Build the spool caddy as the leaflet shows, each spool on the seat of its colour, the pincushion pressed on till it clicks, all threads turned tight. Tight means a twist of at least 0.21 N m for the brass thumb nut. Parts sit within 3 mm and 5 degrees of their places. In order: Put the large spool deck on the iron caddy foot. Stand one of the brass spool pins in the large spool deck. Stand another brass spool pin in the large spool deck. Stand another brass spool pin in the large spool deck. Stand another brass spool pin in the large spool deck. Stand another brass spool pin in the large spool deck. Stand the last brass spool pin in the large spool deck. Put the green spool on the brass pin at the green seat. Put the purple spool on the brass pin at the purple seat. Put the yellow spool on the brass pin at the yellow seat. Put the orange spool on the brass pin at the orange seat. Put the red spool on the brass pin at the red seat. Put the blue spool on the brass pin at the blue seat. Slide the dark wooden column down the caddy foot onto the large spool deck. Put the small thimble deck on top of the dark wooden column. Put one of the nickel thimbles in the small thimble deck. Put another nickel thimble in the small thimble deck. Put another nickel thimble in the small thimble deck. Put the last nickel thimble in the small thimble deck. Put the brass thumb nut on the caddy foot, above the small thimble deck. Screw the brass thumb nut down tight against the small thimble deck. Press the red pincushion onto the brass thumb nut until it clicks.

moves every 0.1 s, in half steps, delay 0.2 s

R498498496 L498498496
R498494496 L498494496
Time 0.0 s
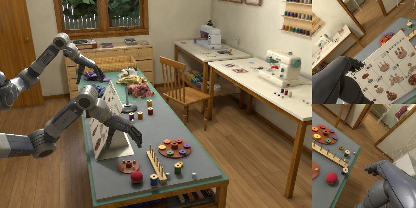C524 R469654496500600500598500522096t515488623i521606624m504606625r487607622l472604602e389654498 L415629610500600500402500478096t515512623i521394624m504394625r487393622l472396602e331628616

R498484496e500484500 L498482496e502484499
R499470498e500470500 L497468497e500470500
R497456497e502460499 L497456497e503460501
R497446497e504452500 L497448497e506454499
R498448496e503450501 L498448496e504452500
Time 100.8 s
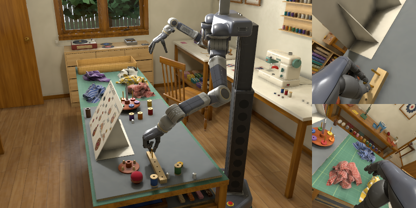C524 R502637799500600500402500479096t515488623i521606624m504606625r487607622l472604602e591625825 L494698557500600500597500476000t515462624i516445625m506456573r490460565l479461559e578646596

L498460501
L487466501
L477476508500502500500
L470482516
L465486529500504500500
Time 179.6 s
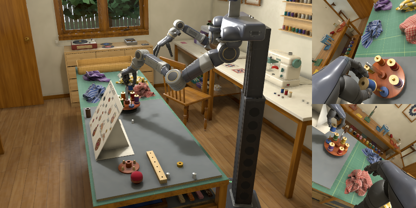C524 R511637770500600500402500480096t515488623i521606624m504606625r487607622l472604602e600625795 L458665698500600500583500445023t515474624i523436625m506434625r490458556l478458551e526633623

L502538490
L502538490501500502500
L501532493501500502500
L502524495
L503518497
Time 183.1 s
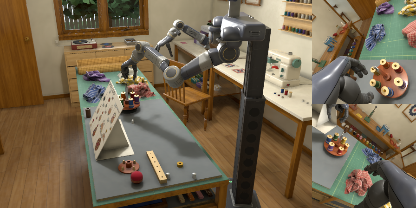C524 R511638770500600500402500480096t515488623i521606624m504606625r487607622l472604602e600625795 L458652697498600499583501445044t515483624i524424625m506424625r490459565l478460559e523628622

L501500497
B500500499
B502497491
B506490476
B509483459
B512479446
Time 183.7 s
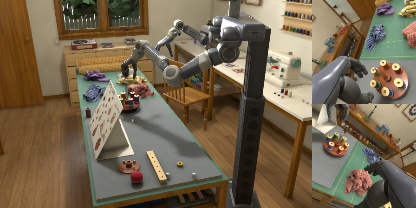C524 R512637772500600500402500482096t515488623i521606624m504606625r487607622l472604602e603625797 L458651700498600500582501443044t515483624i524424625m506424625r490460566l479461560e520628627

B513476438
B514474435
B513475438
B512479446
B509484459
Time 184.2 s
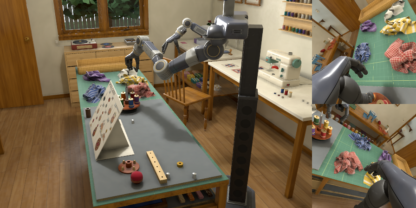C524 R531638807500600500400500504096t515488623i521606624m504606625r487607622l472604602e627625810 L462652748498600500568501426044t515483624i524424625m506424625r490460566l479461560e507628663

B505490475
B503496489
B504496487
B509492473
B515487456
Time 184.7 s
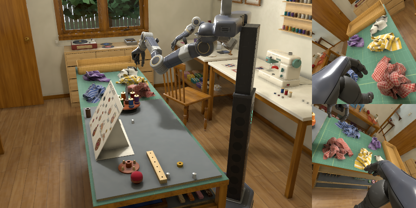C524 R544638821500600500401500515096t515488623i521606624m504606625r487607622l472604602e637625814 L469652771498600500559501419044t515483624i524424625m506424625r490460566l479461560e504628679

B520484444
B522481437
B522480435
B520481439
B517485448
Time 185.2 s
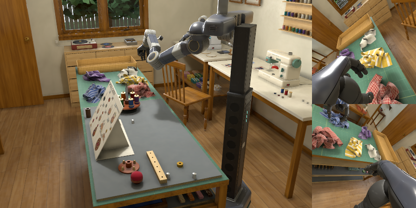C524 R564638844500600500406500534096t515488623i521606624m504606625r487607622l472604602e657625818 L481652808498600500542501409044t515483624i524424625m506424625r490460566l479461560e498628714

B512489461
B507494478
hold
hold
hold
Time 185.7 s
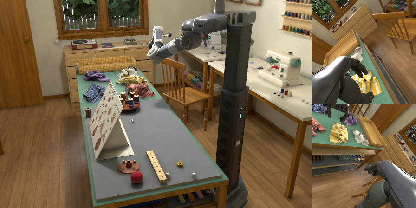C524 R584638857500600500412500548096t515488623i521606624m504606625r487607622l472604602e669625818 L497652834498600500528501404044t515483624i524424625m506424625r490460566l479461560e498628734

hold
hold
hold
hold
hold
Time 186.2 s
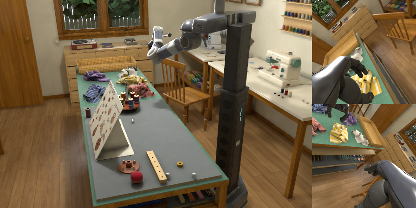C524 R584638856500600500412500548096t515488623i521606624m504606625r487607622l472604602e668625818 L496652834498600500528501404044t515483624i524424625m506424625r490460566l479461560e498628734

hold
L478506462501486497500
L454514429501472497500
L440520407503462497500
L432520395502458495500
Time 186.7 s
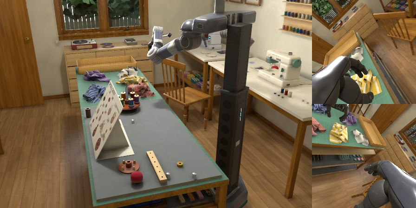C524 R584638856500600500412500548096t515488623i521606624m504606625r487607622l472604602e668625818 L493653829499600501535501407044t515483624i524424625m506424625r490460566l479461560e496632728

L428522390502456495500e491542423
L428524390502454495500e497540422
L430524389503456497500e506540427
L430524389503456497500e515538432
L428524390503456497500e519534436
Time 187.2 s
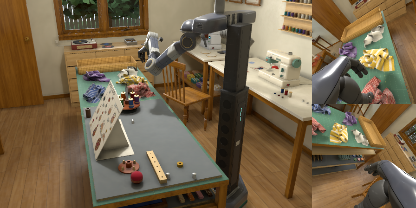C524 R584638856500600500412500548096t515488623i521606624m504606625r487607622l472604602e668625818 L474659800503600504570501428044t515483624i524424625m506424625r490460566l479461560e496645707

L428524390503454497500e523532444
L430524389503454497500e525530449
L430524391504456498500e527526453
L430524391504456498500e527522457
L430524391505456498500e525518464
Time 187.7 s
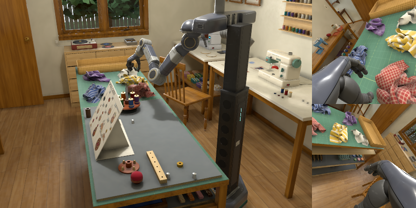C524 R584638856500600500412500548096t515488623i521606624m504606625r487607622l472604602e668625818 L454666771503599510593501464044t515483624i524424625m506424625r490460566l479461560e503654691

L430524391506456499500e521514469
L430524391504456500500e516510473
L431526393504456500500e512506479
L431526393504454500500e510502482
L433526392503454503500e502498486
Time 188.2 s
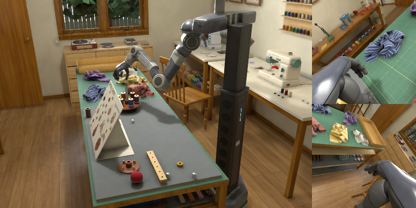C524 R584638856500600500412500548096t515488623i521606624m504606625r487607622l472604602e668625818 L434673742499599516600500506044t515483624i524424625m506424625r490460566l479461560e509658682

L433526392503456503500e496496486
L431526393505456502500e490492487
L431526393505456502500e482486490
L434528394503456503500e479482492
L434528394502454505500e471478494
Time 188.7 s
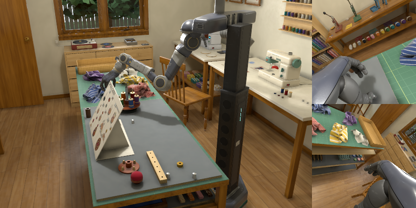C524 R584638856500600500412500548096t515488623i521606624m504606625r487607622l472604602e668625818 L414680712491598518588499547044t515483624i524424625m506424625r490460566l479461560e507656678

L435530396502454505500e465472496
L437532401504458505500e461464500
L449530422502466505500e464466503
L464526446502474504500
L483516473499486503500
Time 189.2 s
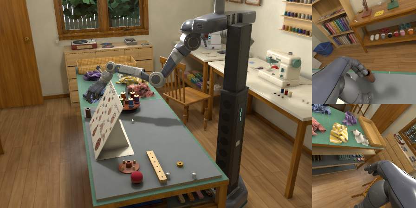C524 R583637856500600500412500548096t515488623i521606624m504606625r487607622l472604602e668625818 L396689684481597516562499578044t515483624i524424625m506424625r490460566l479461560e498648677

L497502493499496503500
hold
hold
hold
hold
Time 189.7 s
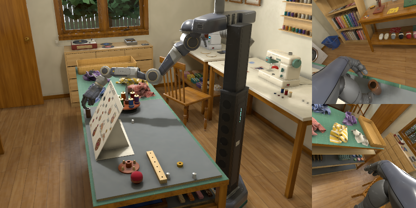C524 R583637856500600500412500548096t515488623i521606624m504606625r487607622l472604602e668625818 L392692679478597515555500583044t515483624i524424625m506424625r490460566l479461560e496646678

L492508506
L484514509
L488518508
L496524502
L502528499
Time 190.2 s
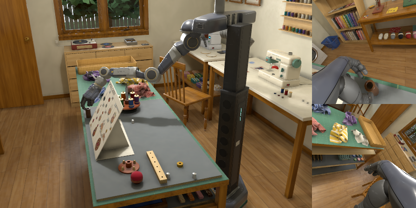C524 R583637856500600500412500548096t515488623i521606624m504606625r487607622l472604602e668625818 L390695681479597514555500583044t515483624i524424625m506424625r490460566l479461560e494644680

L504524498
L504514498
L502504499
hold
hold
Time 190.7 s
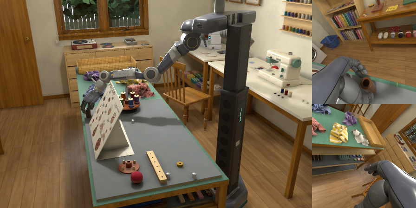C524 R583637856500600500412500548096t515488623i521606624m504606625r487607622l472604602e668625818 L390701681478597514555500583044t515483624i524424625m506424625r490460566l479461560e494644681

Lt500496500i500504500m500504500
Lt500495500i500505500m500505500
Lt500495500
Lt500496500i500504500m500505500
Lt500496500i500504500m500505500
Lt500496500i500504500m500505500
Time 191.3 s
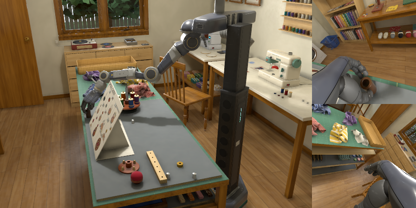C524 R583637856500600500412500548096t515488623i521606624m504606625r487607622l472604602e668625818 L390701681478597514555500583033t515478624i524429625m506429625r490460566l479461560e494644681

Lt500496500i500504500m501505500
Lt500496500i500504500m501505500
Lt500501500i500505500m501500500
Lt500496499i499501500m500502499
Lt500490498i499502499m499504498r500500499l500500499
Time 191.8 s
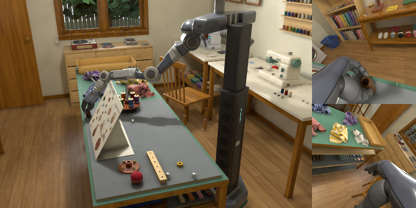C524 R583637856500600500412500548096t515488623i521606624m504606625r487607622l472604602e668625818 L390701681478597514555500583026t515476625i524434625m507434626r490460566l479461560e494644681

Lt501484497i499503499m499506498r500500497l501500497
L504494500t501489497
L510474502500510500500t501490498i499505499r500500497
L519450507500524500500r500500497l501500497
L533438514500542500500t501490498
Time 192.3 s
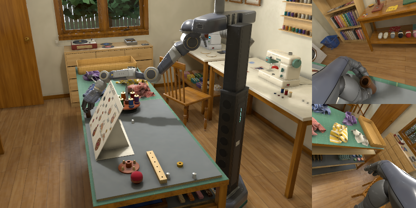C524 R583638856500600500412500548096t515488623i521606624m504606625r487607622l472604602e668625818 L391698681479597515558500582024t515473624i524434626m506434625r490460563l479461557e495646679

L549434520500556500500t501488497i499506498m500507498r500500497
L557434524500562500500t501487496r500500497l500500498e546528461
L557436529502564499500t501485496i499507498m500508497l500500498e538518463
L557438529502566499500r500499498l500499498e527510468
L557440529500566500500r500499498
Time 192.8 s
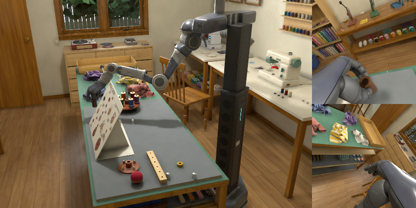C524 R584637856500600500412500548096t515488623i521606624m504606625r487607622l472604602e668625818 L403681687488597523590500544024t515473624i523434625m506435626r490460559l479461553e507654670

L560440530500566500500l500499499
L560440530501564497500
L560440530501564497500r499499499l500499499
L562442531502566499500
L562444531502564499500
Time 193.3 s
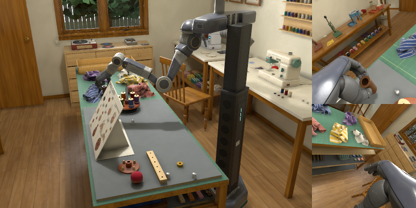C524 R583637856500600500412500548096t515488623i521606624m504606625r487607622l472604602e668625818 L420665696504597525599500484023t515473624i523434625m506435625r490459557l479460552e510653664

L563446533501564497500r500498499l500499499e479474479
L566448534501566497500e476472482
L569452535502564499500e477474488
L567464535502560499500
L561480532501554497500
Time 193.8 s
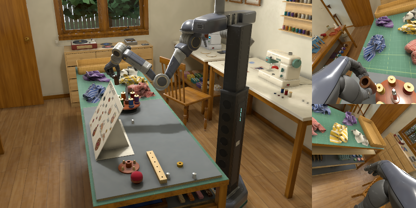C524 R583637856500600500412500548096t515488623i521606624m504606625r487607622l472604602e668625818 L438651705517597518572500430023t515473624i523434625m506435625r490457556l478458550e505648659

L543500522501542497500
L523514512501528497500
L509514505
hold
L501500497500500500500
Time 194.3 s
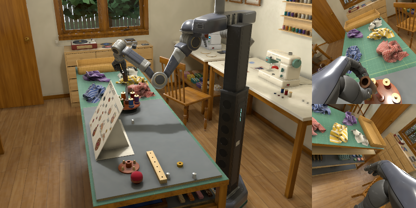C524 R583638856500600500412500548096t515488623i521606624m504606625r487607622l472604602e668625818 L448651710523597512545500411023t515473624i523434625m506435625r490457556l478458550e504647660

hold
hold
L507502497503500507500
L512508492505500511500
L510512493504500509500
L504516498
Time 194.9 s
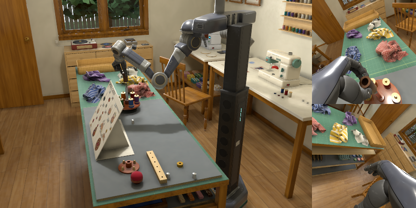C524 R583638856500600500412500548096t515488623i521606624m504606625r487607622l472604602e668625818 L448652710520597513545503411023t515473624i523434625m506435625r490457556l478458550e506649660

L502526499
L502532499
L502530499
L502524499
L502520499
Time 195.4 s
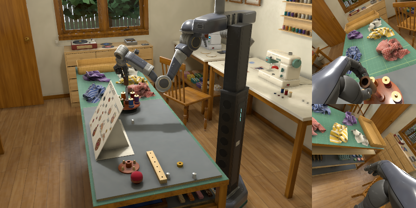C524 R583638856500600500412500548096t515488623i521606624m504606625r487607622l472604602e668625818 L449658709518597514545505411023t515473624i523434625m506435625r490457556l478458550e510653661

L501516497
L501510497
hold
hold
hold
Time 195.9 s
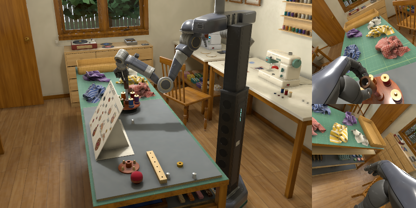C524 R584637856500600500412500548096t515488623i521606624m504606625r487607622l472604602e668625818 L449663709518597514545505411023t515473624i523434625m506435625r490457556l478458550e512654662

L502522499
L502546499
L502558499
L501558497e521514503
L501554497
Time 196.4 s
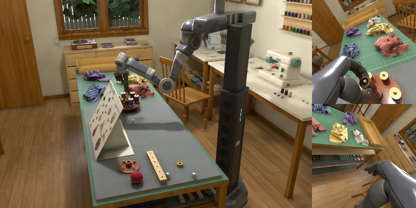C524 R584637856500600500412500548096t515488623i521606624m504606625r487607622l472604602e668625818 L449671710518597514545505411023t515473624i523434625m506435625r490457556l478458550e515657664

L501548497
L502534499
L502520499
L501510497
hold
